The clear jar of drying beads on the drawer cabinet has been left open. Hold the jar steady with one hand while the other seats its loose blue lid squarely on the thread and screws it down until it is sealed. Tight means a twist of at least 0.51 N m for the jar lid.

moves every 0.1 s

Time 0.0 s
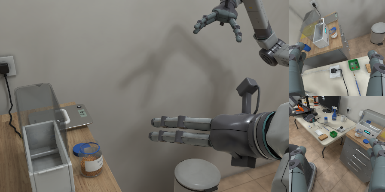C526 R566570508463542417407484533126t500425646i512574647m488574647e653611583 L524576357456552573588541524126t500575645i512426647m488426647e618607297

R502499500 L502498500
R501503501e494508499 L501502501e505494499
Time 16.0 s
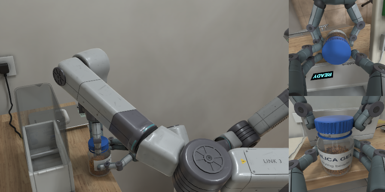C526 R470643432404514476476500597061t500459645i512536647m488537646e600668497 L469628431500600500518500402059t500538645i512461646m488463646e532602368

L502497500500500500500i500499500
Lt500502500
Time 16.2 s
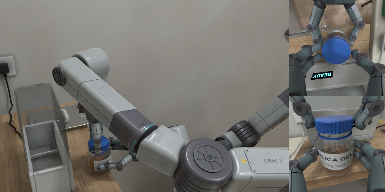C526 R471643432404514476476500597061t500459645i512536647m488537646e600668497 L469628431500600500518500402061t500539645i512461646m488462646e532601368

Lt500497500i500503500m500503500
Lt500495500i500505500m500505500
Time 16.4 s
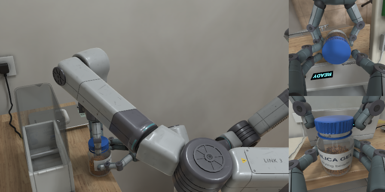C526 R471643432404514476476500597061t500459645i512536647m488536646e600668497 L469628431500600500518500402059t500538645i512462646m488463646e532601368

L502498500500501500500
L502498500500502500500t500495500i500505500m500505500
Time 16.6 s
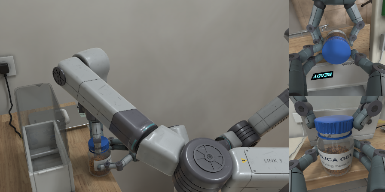C526 R471643432404514476476500597061t500459645i512536647m488536646e600668497 L469628431500600500517500401054t500535646i512464646m488466646e532601368

L502498500500503500500t500495500i500500501m500505500
L502499500500505500500t500501500m500501500
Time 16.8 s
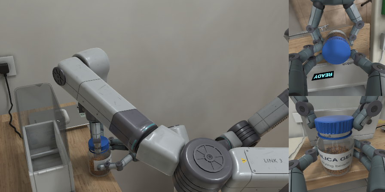C526 R471643432404514476476500597061t500459645i512536646m488536646e600668497 L469628431500600500514500401052t500534646i512464647m488467647e532601368

L502500501500508500500t500491498i500508499m500506499
L502501501500516500500t500482495i500516497m500514497
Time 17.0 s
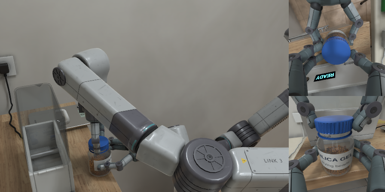C526 R471643432404514476476500597061t500459645i512536646m488536646e600668497 L469628431500600500507500400051t500534645i512465647m488467646e532601368

L501501500500524500500t500474492i500520495m500520495
L501500500500534500500
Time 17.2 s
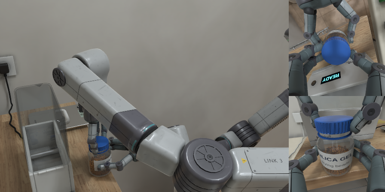C526 R471643432404514476476500597061t500459645i512536646m488536646e600668496 L469628431500600500486500401049t500532645i512466646m488468646e532601368

L501500500500541500500t500474492i500520495m500520495
L501500501500545500500t500475492
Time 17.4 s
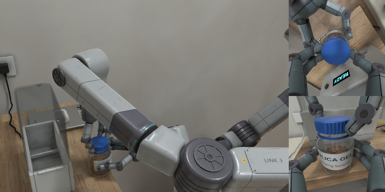C526 R471643432404514476476500597060t500459645i512536647m488536646e600668496 L469628431501600500455500411048t500532645i512466646m488468646e533601368

L502500500500546500500
L502500500500546500500
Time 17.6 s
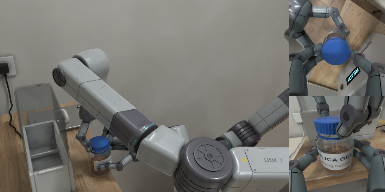C526 R471643432404514476476500597060t500459645i512536647m488536646e600668496 L469628431501600500427501431048t500532645i512466646m488468646e533601368

L501500500499545500500
L501500500499545500500
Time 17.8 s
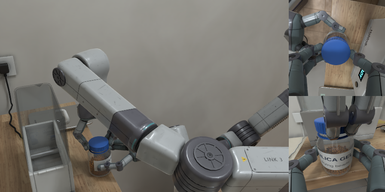C526 R471643432404514476476500597060t500459645i512536647m488536646e600668496 L469628431501600499409500459048t500532645i512466646m488468646e532600369

L501500499500545500500
L501500499500545500500
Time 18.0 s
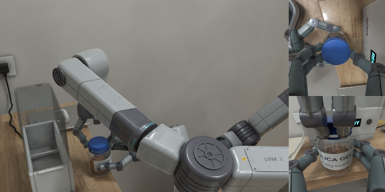C526 R471643432404514476476500597060t500459645i512536647m488536646e600668496 L469628431501600500400501491048t500532645i512466646m488468646e533600369

L501501499500545501500
L501501499500546501500
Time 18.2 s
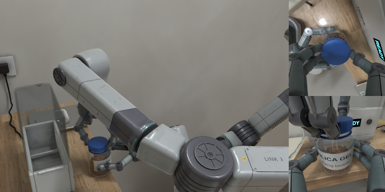C526 R471643432404514476476499597060t500459645i512536647m488536646e600668496 L469629431500600500403500525048t500532645i512466646m488468646e533600368

L501501499500545500500
L500500499500546500500
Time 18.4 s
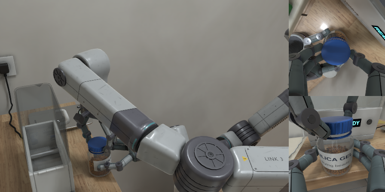C526 R470643432404514476476499597060t500459645i512536647m488536646e600668496 L470629431501600500418501557048t500532645i512466646m488468646e533600368

L500500499500545500500
L501501499500544501500
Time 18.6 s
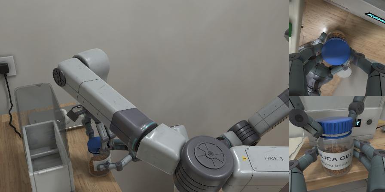C526 R470643432404514476476499597060t500459645i512536647m488536646e600668496 L470629431501600500441501581048t500532645i512466646m488468646e533600368

L501501499500546501500
L500500499500545500500
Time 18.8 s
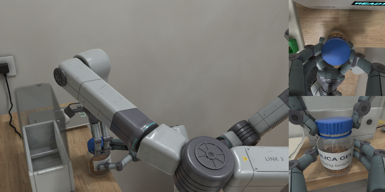C526 R470643432404514476476500597060t500459645i512536647m488536646e600668496 L470629431500600500471500596048t500532645i512466646m488468646e533600368

L500500500500545500500
L500500500500545500500
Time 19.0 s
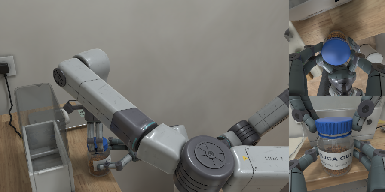C526 R470643432404514476476500597061t500459645i512536647m488536646e600668496 L470629431501600500505500600048t500532645i512466646m488468646e533600368

L501500499500544501500
L501501499500545501500
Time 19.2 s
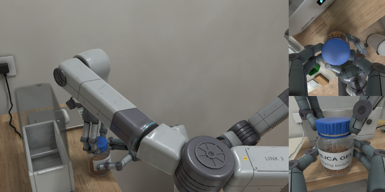C526 R470643432404514476476500597061t500459645i512536647m488536646e600668496 L470629431500600500537500593048t500532645i512466646m488468646e533600368

L500500500500545500500
L500500500500545500500
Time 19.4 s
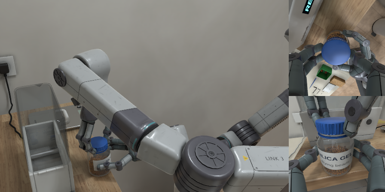C526 R470643432404514476476500597061t500459645i512536647m488536646e600668496 L470629431501600500566500575048t500532645i512466646m488468646e533599368

L500500500500543501500
L500500500500539501500
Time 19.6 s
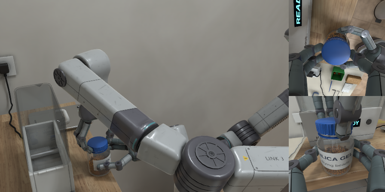C526 R470643432404514476476500597061t500459645i512536647m488536646e600668496 L470629431500600500586500551048t500532645i512466646m488468646e533599367

L500500500500532500500
L500500501500526500500
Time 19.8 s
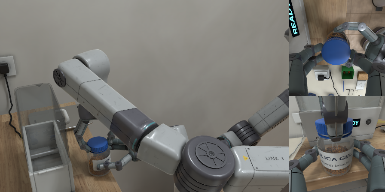C526 R470643432404514477477500597060t500459645i512536647m488536646e600668496 L470629431501600500595499532048t500532645i512466646m488468646e533599367

L501500501500522501500
L501500501500518501500
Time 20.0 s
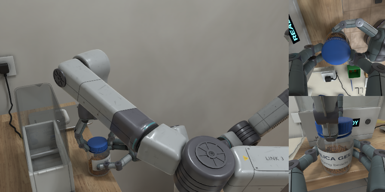C526 R470643432403514478478500597060t500459645i512536646m488536646e600668496 L470629431500600500598500518048t500532645i512466646m488468646e533599367

L501500501500512500500
L501500501500508500500
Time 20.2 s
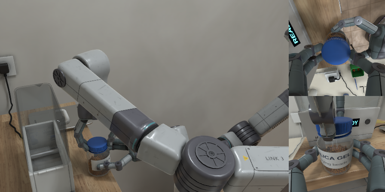C526 R470643432403514478478500598060t500459645i512536646m488536646e600668496 L470629431501600500599499512048t500532645i512466646m488468646e533599367

L502500501500506500500
L502500502500506500500
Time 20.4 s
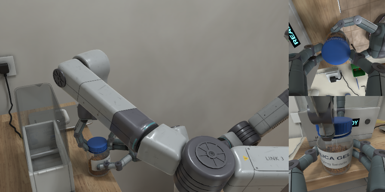C526 R470643432403514478478500598060t500459645i512536646m488536646e600668495 L470629430500600500600500510048t500532645i512466646m488468646e533599367

L502500502500506500500
hold
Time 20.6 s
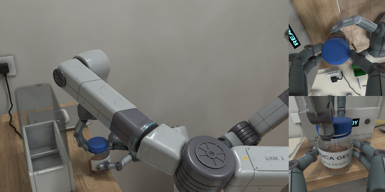C526 R470643432403514479478500598060t500459645i512536646m488536646e600668495 L470629430500600500600500508048t500532645i512466646m488468646e533599367

L501500502500504500500
hold
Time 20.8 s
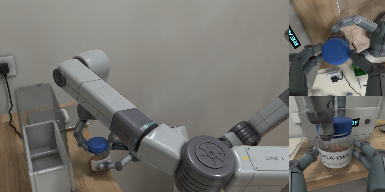C526 R470643432403514479478500598060t500459645i512536646m488536646e600668495 L469629431500600499600500507048t500532645i512466646m488468646e533599367

L502500502
hold
L501498500500500500500
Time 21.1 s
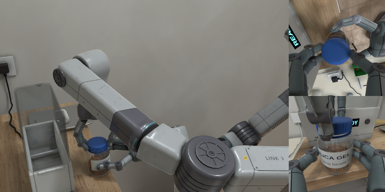C526 R470643432403514479478500598060t500459645i512536646m488536646e600668495 L469629430500600499600500507049t500532645i512466646m488468646e533599367

hold
L502499501
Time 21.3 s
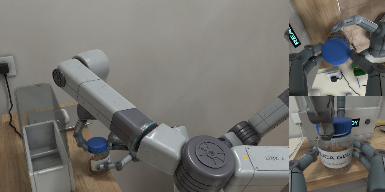C526 R470643432403514478478500598060t500459645i512536646m488536646e600668495 L469629430501600499600499509048t500532645i512466646m488468646e533599367

hold
L502498500500500500500
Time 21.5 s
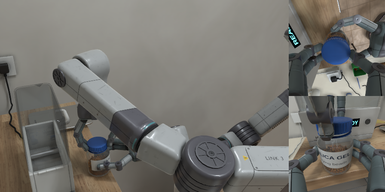C526 R470643432403514478478500598060t500459645i512536646m488536646e600668496 L469629430501600499600499509049t500532645i512465646m488468646e533599367

hold
hold
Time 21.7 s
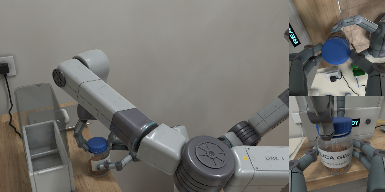C526 R470643432403514478477500597060t500459645i512536646m488536646e600668496 L469629430501600499599499510048t500532645i512465646m488468646e533599367

hold
Rt500526494i500480496m500481497 Lt500476493i500520496
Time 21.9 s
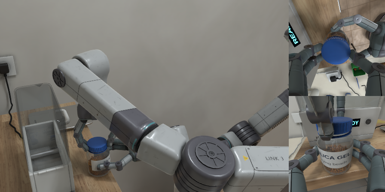C526 R470643432404514477477500597060t500459645i512536646m488536646e600668496 L469629430501600499600499510049t500532645i512465646m488468646e533599367

Rt500513498i500490499m500491499 L502499502t500488498i500510499m500509499
Rt500499500i500500501m500499500 L502500503500502501500t500501500i500500501m500499500
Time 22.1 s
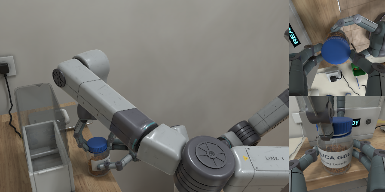C526 R471643432404514477477500597060t500459645i512536646m488536646e600668496 L470629430501600499600499510049t500533645i512465647m488468646e533599367

Ri500501500m500501500 L502501503500500501500i500499500
Rt500498500i500501500m500501500 L501500502500498500500t500501500i500499500m500498500
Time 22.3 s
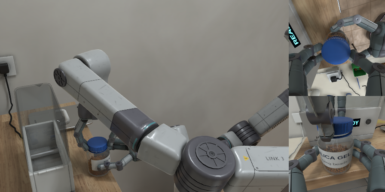C526 R471643432404514477477500597063t500458645i512538647m488538646e600668496 L470629430500600499600500510052t500534645i512464647m488467646e533599367

Rt500498500i500501500m500501500 L501499502t500501500i500498500m500498500
R502498501t500497500i500502500m500502500 L501496502t500503500i500497500m500497500
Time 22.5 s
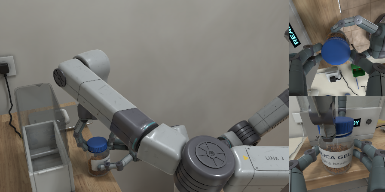C526 R471643432404514476476500597065t500457645i512539647m488539646e600668496 L469629431500600499599500511054t500535645i512463647m488465646e533599367

R508497502t500492500i500510499m500510500 L502485501t500511500i500491500m500490500
R515497504t500487500i500517499m500517500 L503474500501500502500t500515500i500487500m500483500
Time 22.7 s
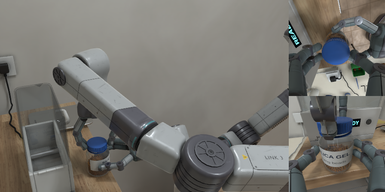C526 R472643432404514476476500597070t500454645i512541647m488541646e601669497 L469627431500600499599500511060t500538645i512460647m488463646e533598368

R522496506t500485500i500519499m500519500 L505468499503500507500t500515500i500487499e505484492
R526495507t500488500i500514500m500514500 L507469498504500512500t500509500i500493499m500491500e507484482
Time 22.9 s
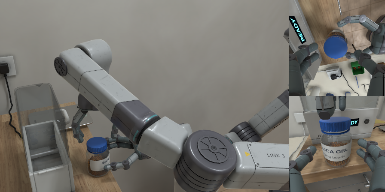C526 R476643433404514476476500597091t500445646i512554646m488553647e603671499 L470621431496600501599504511080t500548645i512452647m488451646e534595366

R528493507i500507500 L510471497505499515500e508493475
R529493508 L512475497506500516500i500499500
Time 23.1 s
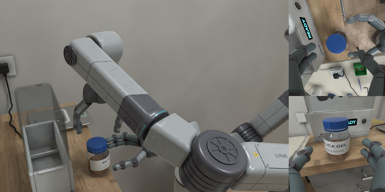C526 R482641434404513476476500597104t500439646i512560646m488560647e606674501 L471614430484599505598515512086t500552645i512449646m488449646e536592360

R526493508 L512479496505500515500
R523489506e507504510 L513479496505500515500
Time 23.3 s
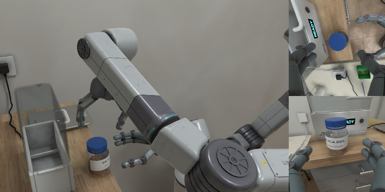C526 R488640436404514476476500597105t500439646i512560646m488560647e609677503 L473610429473596509596526512087t500552645i512449646m488449646e538593354

R519488505 L514482497505500513500
R516488504 L514484497504500510500
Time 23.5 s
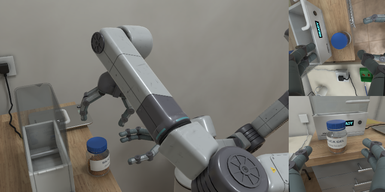C526 R492637437404513476476500597105t500438646i512560646m488560647e610677506 L476606429463592513593535514087t500552645i512448646m488449646e540593348

R513491504 L512487497503500508500
R510491503 L509488498502500506500
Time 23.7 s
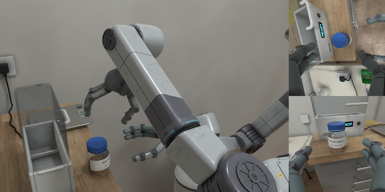C526 R495636438404514476476500597105t500438646i512560646m488560647e610678506 L478603428457589515590541515087t500552645i512448646m488449646e542593345

L506492499
R502497501 L503496500500500501500
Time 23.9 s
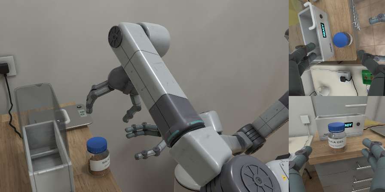C526 R496635438404514476476500597105t500438646i512560646m488560647e611678506 L479601427455588516589543515087t500552645i512448646m488449646e543593343

hold
hold
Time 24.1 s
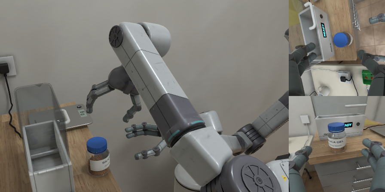C526 R496635438404514476476500597105t500438646i512560646m488560647e611678506 L479602427455588516589543515087t500552645i512448646m488449646e543593343

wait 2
L502498501
R502497501 L502497501
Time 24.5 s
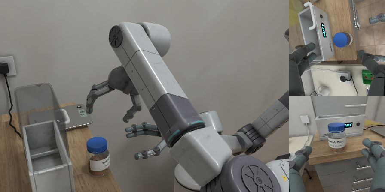C526 R496635438404514476476500597105t500438646i512560646m488560647e611678506 L479602427455588515589543515087t500552645i512448646m488449646e543593343

hold
hold
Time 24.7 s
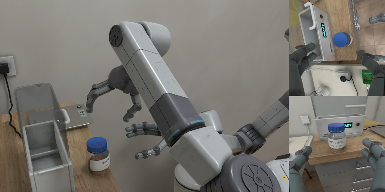C526 R496634438404514476476500597105t500438646i512560646m488560647e610678506 L479601427455588516589543515087t500552645i512448646m488449646e543592344

R501499500
hold
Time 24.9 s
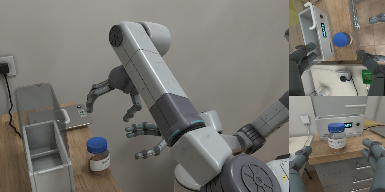C526 R496635438404514476476500597105t500438646i512560646m488560647e610678506 L479601427455588516589543515087t500552645i512448646m488449646e543592344

hold
hold
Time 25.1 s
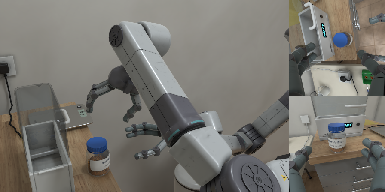C526 R496635438404514476476500597105t500438646i512560646m488560647e610678506 L479601427455588515589543515087t500552645i512448646m488449646e543592344

hold
hold
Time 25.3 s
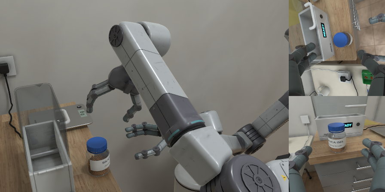C526 R496635438404514476476500597105t500438646i512560646m488560647e610678506 L479601427455588515589543515087t500552645i512448646m488449646e543592344

done
